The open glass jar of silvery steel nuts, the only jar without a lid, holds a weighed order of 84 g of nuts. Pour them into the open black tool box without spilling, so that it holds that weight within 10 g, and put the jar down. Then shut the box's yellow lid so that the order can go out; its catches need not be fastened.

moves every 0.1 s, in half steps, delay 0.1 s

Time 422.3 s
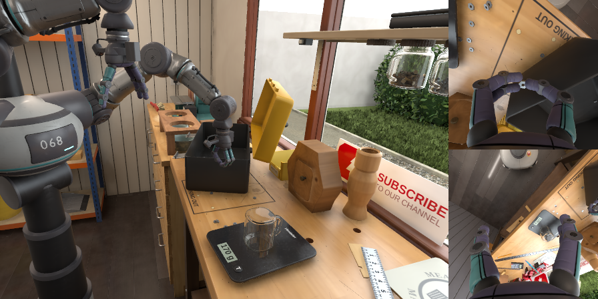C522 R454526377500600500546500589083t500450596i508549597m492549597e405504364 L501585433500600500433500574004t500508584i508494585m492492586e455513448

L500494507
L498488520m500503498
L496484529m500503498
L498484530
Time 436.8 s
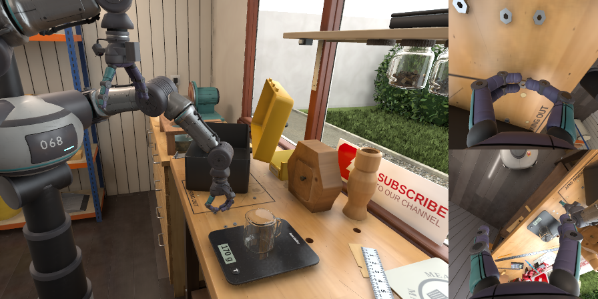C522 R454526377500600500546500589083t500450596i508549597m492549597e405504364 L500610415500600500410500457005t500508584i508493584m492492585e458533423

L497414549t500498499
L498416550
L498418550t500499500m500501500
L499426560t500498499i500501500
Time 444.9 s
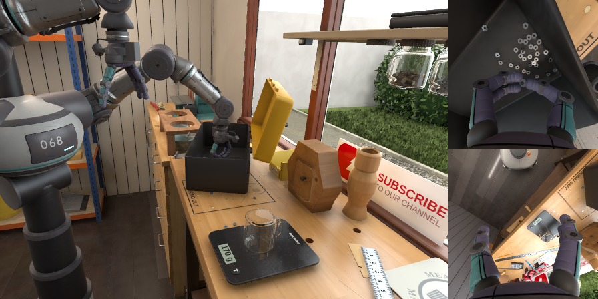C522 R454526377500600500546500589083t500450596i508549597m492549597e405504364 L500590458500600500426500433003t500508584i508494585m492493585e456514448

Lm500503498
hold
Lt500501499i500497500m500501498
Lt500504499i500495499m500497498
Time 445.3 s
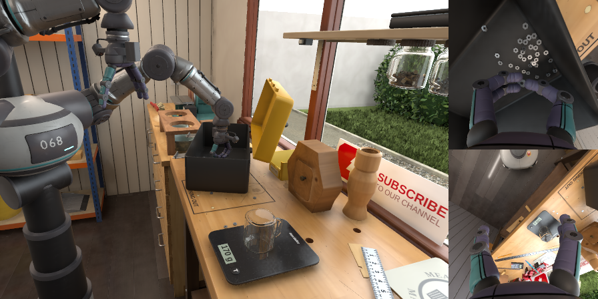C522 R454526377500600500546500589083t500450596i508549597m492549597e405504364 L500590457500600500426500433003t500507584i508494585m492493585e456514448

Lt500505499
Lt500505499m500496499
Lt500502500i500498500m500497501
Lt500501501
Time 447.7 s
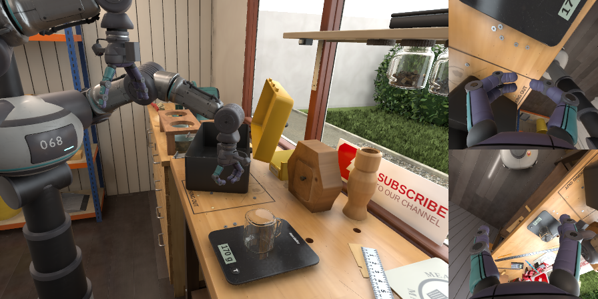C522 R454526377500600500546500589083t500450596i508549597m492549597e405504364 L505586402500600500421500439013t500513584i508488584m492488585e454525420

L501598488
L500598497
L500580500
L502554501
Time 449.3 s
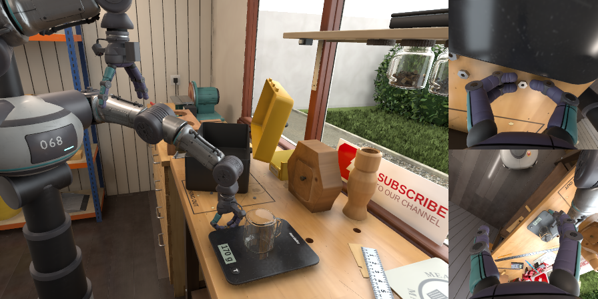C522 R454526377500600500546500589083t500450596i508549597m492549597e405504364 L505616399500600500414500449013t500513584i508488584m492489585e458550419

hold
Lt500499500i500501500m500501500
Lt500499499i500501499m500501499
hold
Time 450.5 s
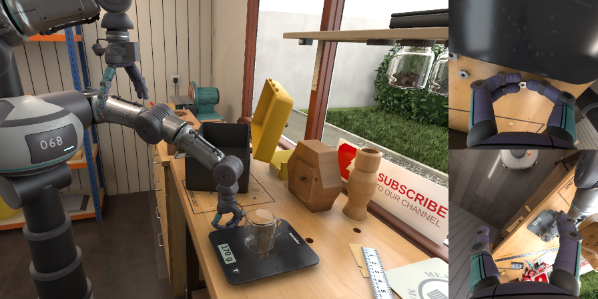C522 R454526377500600500546500589083t500450596i508549597m492549597e405504364 L505616399500600500414500449005t500509583i508493584m492492584e458550419

L498484506t500499500i500501500
L496460534t500500501i500500501m500501500
L495434563t500498500i500501500
L490422576t500498499m500502499
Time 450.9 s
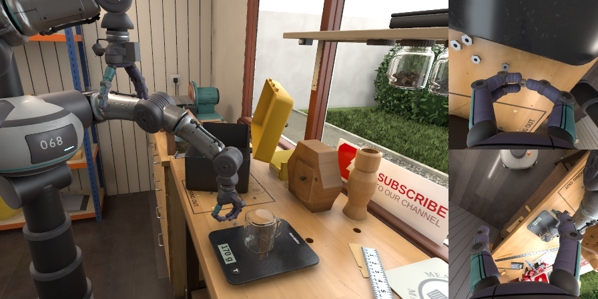C522 R454526377500600500546500589083t500450596i508549597m492549597e405504364 L505609404500600500414500449005t500509584i508493585m492493585e458543419

L489422581t500499500i500501500m500501500
L490422579t500499500
L492424580
L494446564
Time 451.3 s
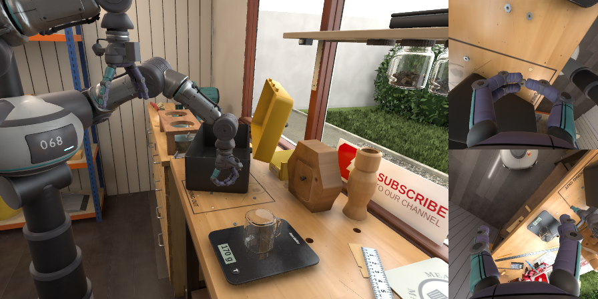C522 R454526377500600500546500589083t500450596i508549597m492549597e405504364 L503592421500600500414500449004t500508584i508494585m492492585e456522427

L495478531m500502499
hold
hold
Lt500498499m500503499
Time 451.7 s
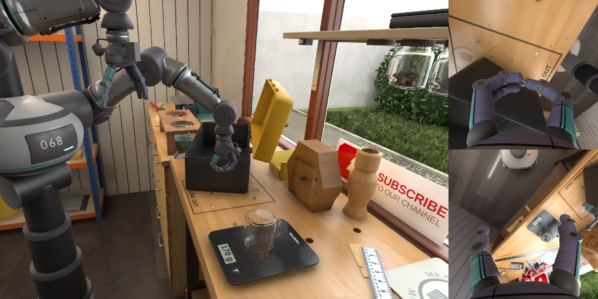C522 R454526377500600500546500589083t500450596i508549597m492549597e405504364 L502587427500600500414500449003t500508584i508494585m492493585e454516431

hold
L499494509
L498486523
L496480534
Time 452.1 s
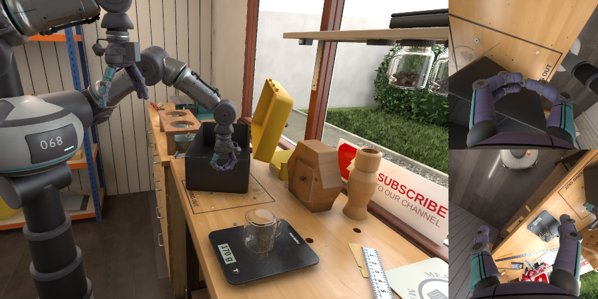C522 R454526377500600500546500589083t500450596i508549597m492549597e405504364 L502586429500600500414500449003t500507584i508494585m492493585e454516432

L495478538m500503498
L495480553
L494482581
L493496600
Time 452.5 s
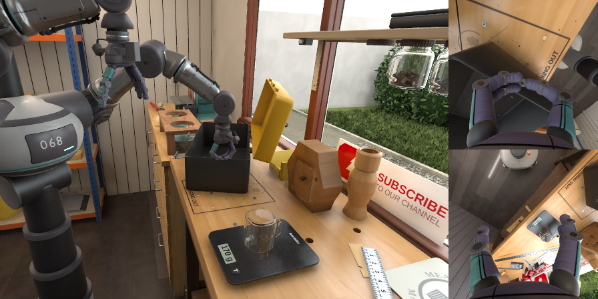C522 R454526377500600500546500589083t500450596i508549597m492549597e405504364 L501582439500600500414500449003t500507584i508494585m492493585e453512437

L492520597
L493538571m500503498
L497544535
L497534510
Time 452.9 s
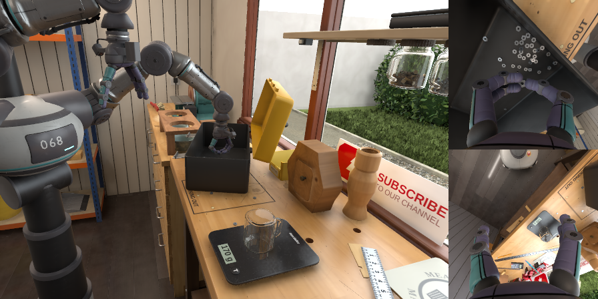C522 R454526377500600500546500589083t500450596i508549597m492549597e405504364 L500587457500600500414500449003t500507584i508494585m492493585e454512449

L499516502
Lt500498498
hold
Lm500504498
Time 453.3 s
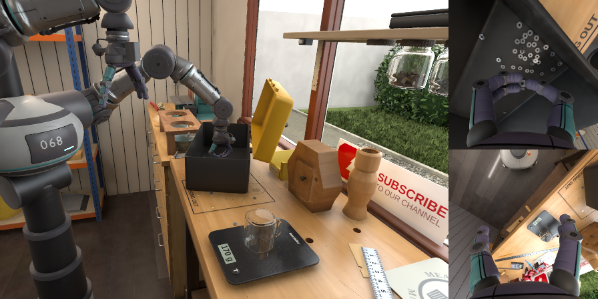C522 R454526377500600500546500589083t500450596i508549597m492549597e405504364 L500590458500600500414500449003t500508584i508494585m492493585e456514450

hold
Li500499500m500503498
L500498500t500502499i500496500m500499498
L500496500t500504499i500494500m500497498
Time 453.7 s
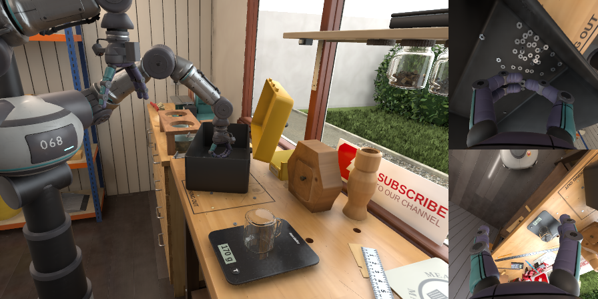C522 R454526377500600500546500589083t500450596i508549597m492549597e405504364 L500590458500600500414500449003t500508584i508493585m492493585e456514450

L500484497500502500500t500505499m500496498
L501466496498504499500t500504500i500497500m500496500
L503458475498510499500t500502501m500497501
L510456441497518498500m500498502
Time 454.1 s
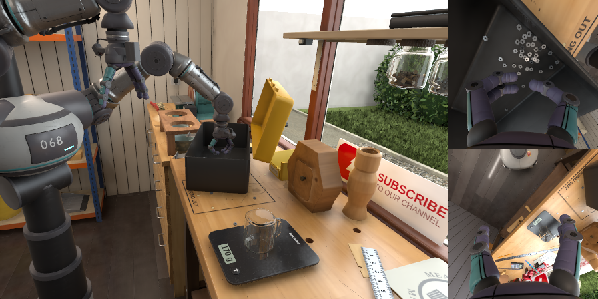C522 R454526377500600500546500589083t500450596i508549597m492549597e405504364 L500586457500600500413500451012t500512583i508488585m492490583e454512449

L517466414497520498500
L521482402498520496500
L520494399496520495500
L519500398495520497500
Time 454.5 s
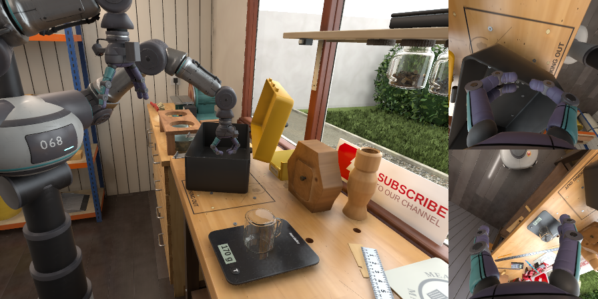C522 R454526377500600500546500589083t500450596i508549597m492549597e405504364 L504579438503600497406502465014t500513584i508488585m492488585e453511442

L520502396497520498500
L521502397497520498500
L519512401495520497500
L518530410495520497500
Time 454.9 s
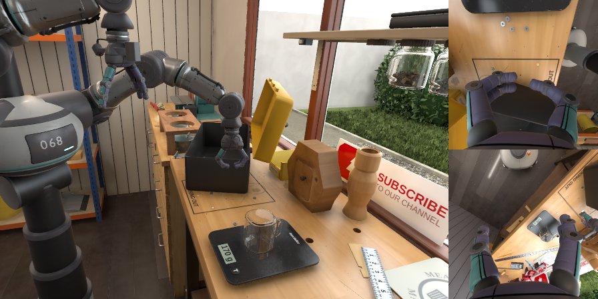C522 R454526377500600500546500589083t500450596i508549597m492549597e405504364 L508580415504600494402503480014t500513584i508488585m492488585e455517431

L514556432498516496500
L508582461498510496500
L503596485498506499500
L500600497
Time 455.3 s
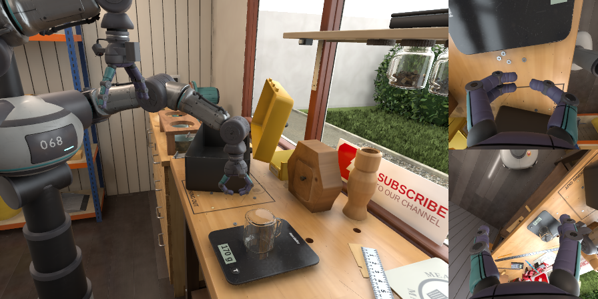C522 R454526377500600500546500589083t500450596i508549597m492549597e405504364 L511594403506600492401505490014t500513584i508488585m492488585e459531424

L499586502498502499500
L500562500
L500536500
hold
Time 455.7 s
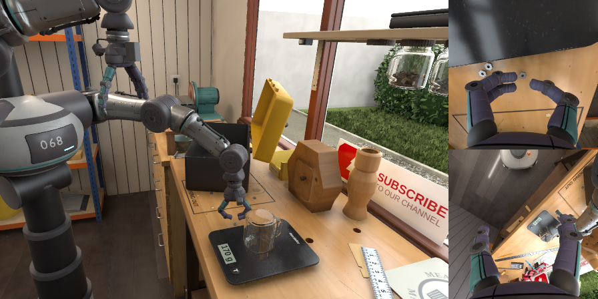C522 R454526377500600500546500589083t500450596i508549597m492549597e405504364 L511611402506599491400505492014t500513584i508488585m492488585e461544424

hold
L500500500
L500508500
L500518500500502500500
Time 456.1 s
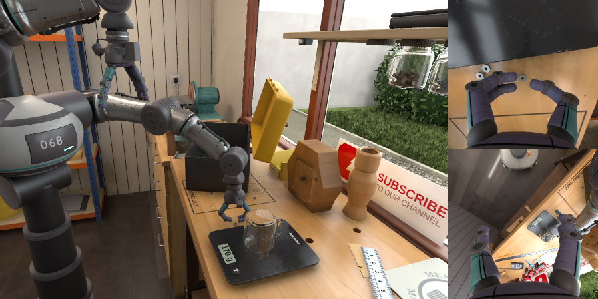C522 R454526377500600500546500589083t500450596i508549597m492549597e405504364 L511612403506599491400505491014t500513584i508488585m492488585e461546424

L500516500
L500512500
hold
hold
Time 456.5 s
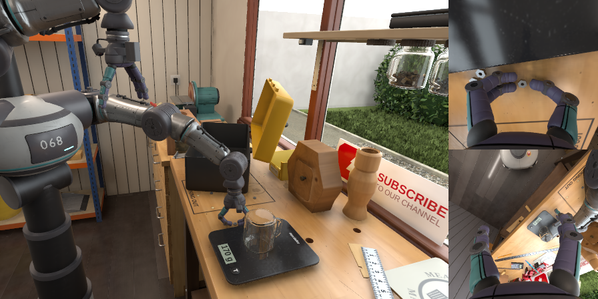C522 R454526377500600500546500589083t500450596i508549597m492549597e405504364 L511615402506599491400505492014t500513584i508488585m492488585e461550424

Lt500498500i500502500m500502500
Lt500495500i500505500m500505500
hold
Lt500499500i500501500m500501500
Lt500499499i500501499m500501499
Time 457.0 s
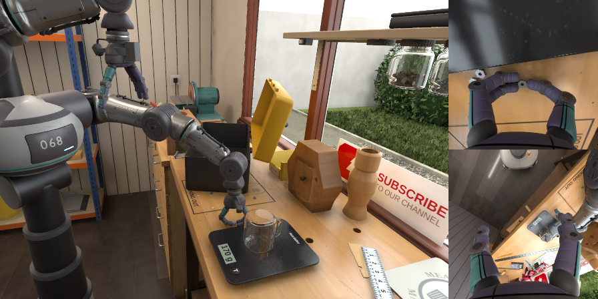C522 R454526377500600500546500589083t500450596i508549597m492549597e405504364 L511615402506599491400505492007t500509584i508491585m492491585e461550424

hold
hold
Lm500501500
Lt500499501i500501501m500502501
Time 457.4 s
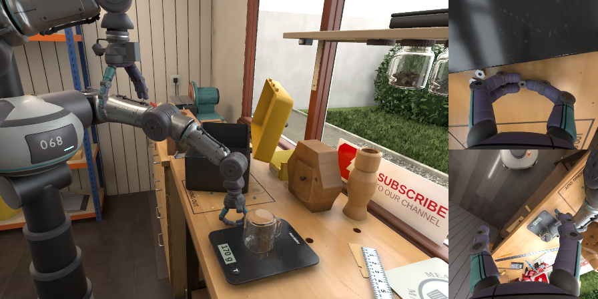C522 R454526377500600500546500589083t500450596i508549597m492549597e405504364 L511615402506599491400505492005t500508583i508492584m492492584e461550424

L500498500t500499500i500501500m500501500
L500494500
L500490500t500498499m500501499
L499484504i500501500
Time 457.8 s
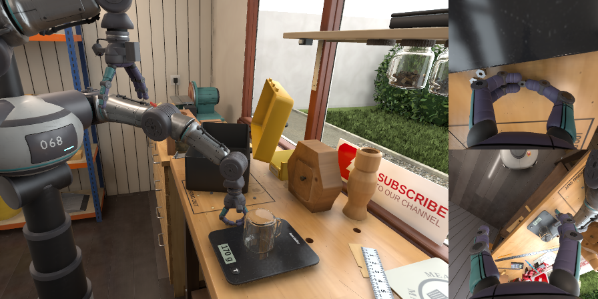C522 R454526377500600500546500589083t500450596i508549597m492549597e405504364 L511615402506599491400505492005t500508583i508493584m492492585e461550424

L492460531502500501500t500500501i500500501m500500501
L485432558503500502500t500499500i500501500m500501500
L482420570503500502500
L481420572503500502500t500499500
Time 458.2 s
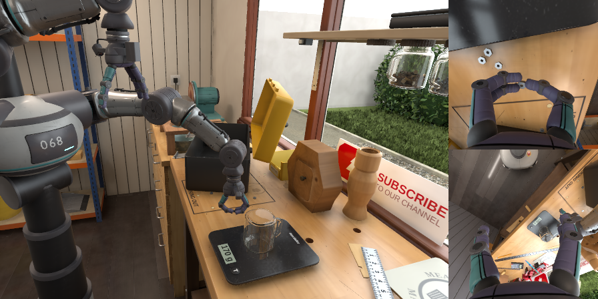C522 R454526377500600500546500589083t500450596i508549597m492549597e405504364 L510609407505600492400505492004t500508584i508493585m492492585e461537427

L484432564505500503500t500499499m500502499
L490462535i500501500
Lt500500501i500500501m500502500
L500500500t500500501
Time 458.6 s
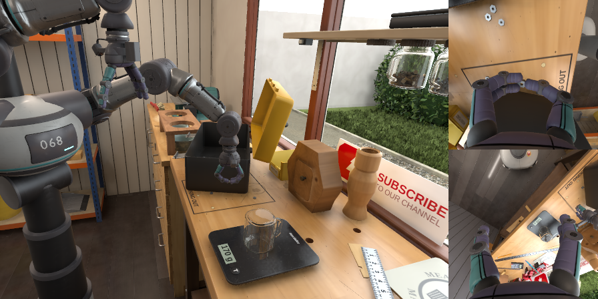C522 R454526377500600500546500589083t500450596i508549597m492549597e405504364 L507593421504600494400503492003t500507584i508494584m492492585e458522433

Lm500503500
L498496503m500503499
L496486512
L496478519t500499499
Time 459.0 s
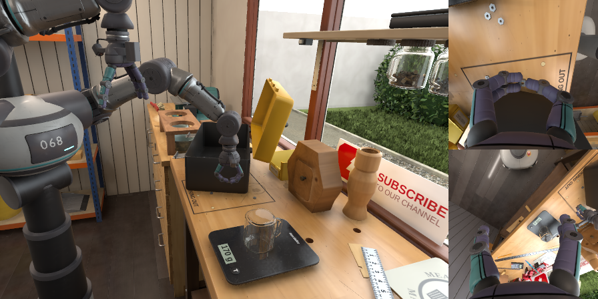C522 R454526377500600500546500589083t500450596i508549597m492549597e405504364 L506593422503600495400503493003t500508585i508494585m492493586e458521433

L495476521502500501500t500498499
L494474530
L488462558503500502500t500498499
L483456583m500502498
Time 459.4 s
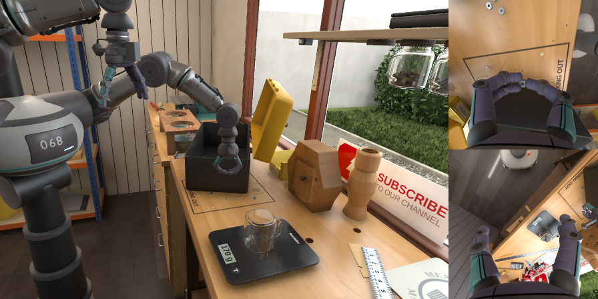C522 R454526377500600500546500589083t500450596i508549597m492549597e405504364 L505587427503600495400503493003t500508585i508494585m492493585e456517436

L479468598503500502500t500498498
L481490602505500503500
L484516594506500502500m500503498
L487534577504500501500
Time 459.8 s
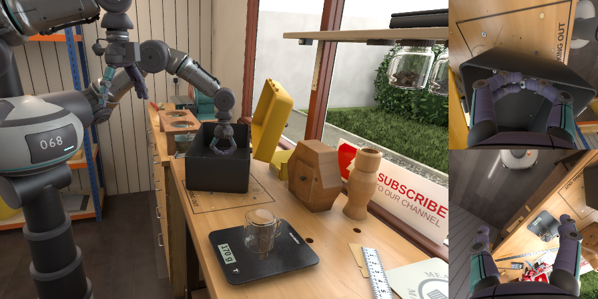C522 R454526377500600500546500589083t500450596i508549597m492549597e405504364 L502581447501600498400501493003t500507584i508494585m492493585e453510448

L491542543
L497538515
L499522502
hold
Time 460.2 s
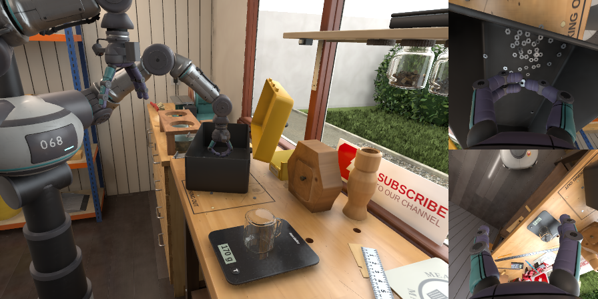C522 R454526377500600500546500589083t500450596i508549597m492549597e405504364 L500589458500600500400500493003t500507584i508494585m492493585e455513453

Lm500504498
hold
Lt500500499i500498499m500502498
Lt500504499i500495499m500498498
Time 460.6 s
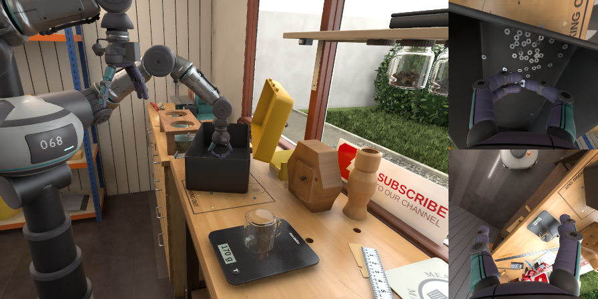C522 R454526377500600500546500589083t500450596i508549597m492549597e405504364 L500590458501600500400501493003t500507584i508494585m492493585e455514453

Lt500505500i500495500m500497499
Lt500505499m500496499
Lt500503501m500496501
Lt500501500i500499500
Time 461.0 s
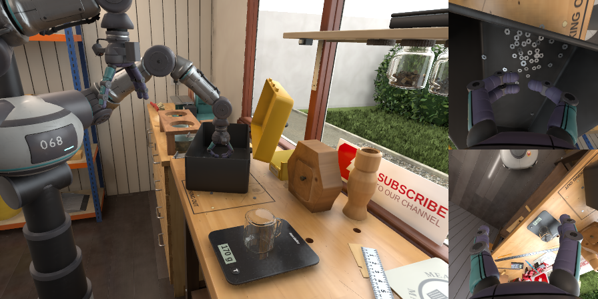C522 R454526377500600500546500589083t500450596i508549597m492549597e405504364 L500590458501600500400501493011t500512583i508489585m492491583e455514453

Lt500500501
hold
hold
L500480500498496499500t500499500i500501500
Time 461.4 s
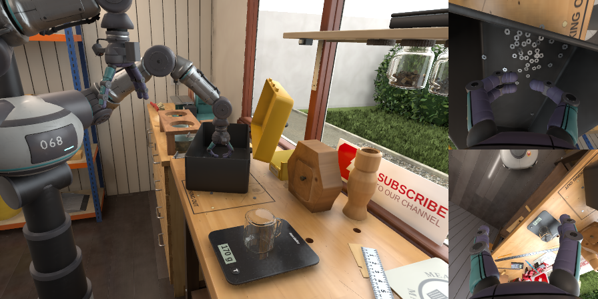C522 R454526377500600500546500589083t500450596i508549597m492549597e405504364 L500590458501600500400501493013t500513584i508489585m492488584e455514453

L503460492498490496500t500495500i500504500m500504501
L516452464494478491500t500495500i500505500
L528456436490468486500t500495500i500505500m500505500
L536472418487466484500t500496500i500505500m500505500
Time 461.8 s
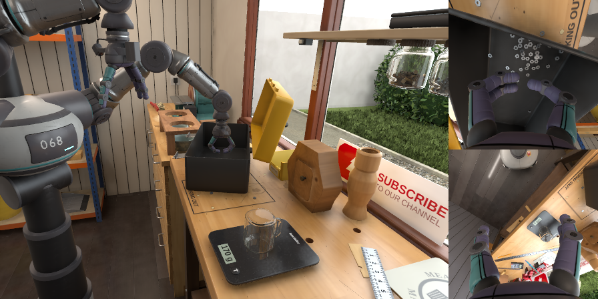C522 R454526377500600500546500589083t500450596i508549597m492549597e405504364 L501583454504600498401504484008t500510584i508491585m492490585e453510451

L540488409487466484500t500497500i500505500m500505500
L543496405489466485500t500497500i500505500m500505500
L544500404489466485500t500496500m500504500
L543500405489466485500t500499499i500501499m500502499
